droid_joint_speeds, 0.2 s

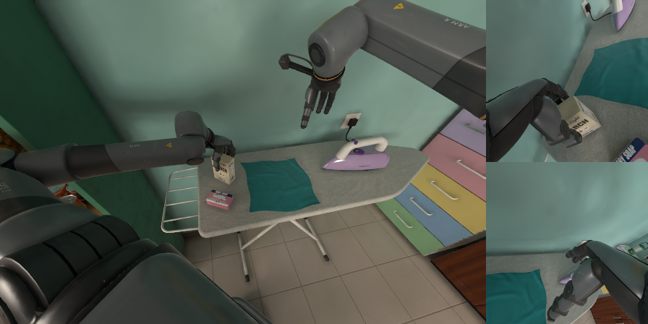R joints 106 25 -67 61 -110 85 -122, 616 123 1167, 0 0 -100, 100 0 0, 96, tips 17 -13 122, 29 106 124, 6 107 125, -18 107 121. L joints -33 87 22 139 56 -58 51, 457 353 983, -1 0 -100, -100 -5 1, 66, tips 17 -6 124, 27 -88 125, 6 -89 125, -16 -89 121. Torso joints 647. Camera 119 45 1406, 61 40 -69, 55 -84 0

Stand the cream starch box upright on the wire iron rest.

[0.00, 0.00, 0.00, 0.00, 0.00, 0.00, 0.00, 0.00, 0.000, 0.000, 0.000, 0.000, 0.000, 0.000, 0.000, 0.000, 0.000, 0.000, 0.000, 0.000, 0.00, -0.01, 0.00, 0.00, 0.00, 0.00, 0.00, 0.32, 0.000, 0.000, 0.000, 0.000, 0.007, 0.000, 0.000, 0.008, 0.000, 0.000, 0.000, 0.000, 0.001]
